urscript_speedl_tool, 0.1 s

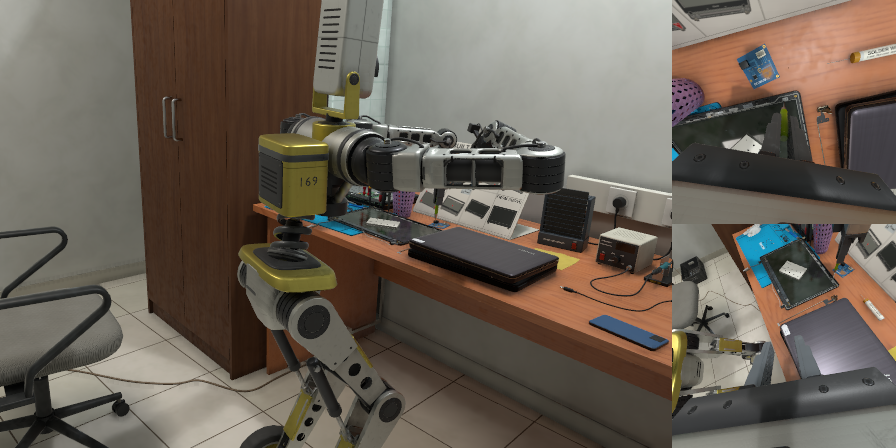R 324 323 1482, -35 71 61, 87 0 49, 30. L 361 462 1843, -2 100 2, 29 2 -96, 10. Base. Camera 1320, 1 29 96, 100 -4 0

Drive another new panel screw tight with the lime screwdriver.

speedl(in_tool([0.000, 0.000, 0.000, 0.00, 0.00, 0.00]), a=5) # right
rq_move(186) # right
speedl(in_tool([0.003, 0.000, -0.016, 0.02, 0.03, -2.01]), a=5) # left
rq_move(255) # left
set_base([0.000, 0.000, 0.00])
